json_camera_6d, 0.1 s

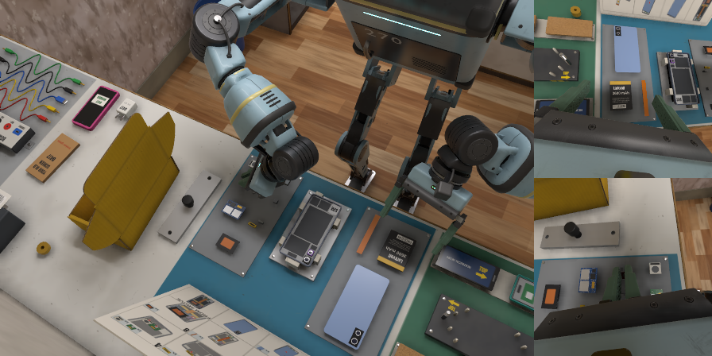R -51 4 1096, -52 21 83, 33 -84 42, 8. L 284 100 916, -35 80 48, -73 -56 40, 110. Base. Camera 1836, -11 -48 -87
{"right": {"position": [-0.051, 0.004, 1.096], "rotation": [-0.789, -0.494, -0.366, 0.333, -0.844, 0.421], "gripper": 0.008}, "left": {"position": [0.284, 0.100, 0.916], "rotation": [-0.589, 0.210, -0.781, -0.728, -0.559, 0.398], "gripper": 0.110}, "base": [0.000, 0.000, 0.000]}

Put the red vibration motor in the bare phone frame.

{"right": {"position": [-0.048, -0.001, 1.079], "rotation": [-0.825, -0.356, -0.438, 0.131, -0.876, 0.464], "gripper": 0.008}, "left": {"position": [0.284, 0.100, 0.916], "rotation": [-0.589, 0.210, -0.781, -0.728, -0.558, 0.398], "gripper": 0.110}, "base": [0.000, 0.000, 0.000]}
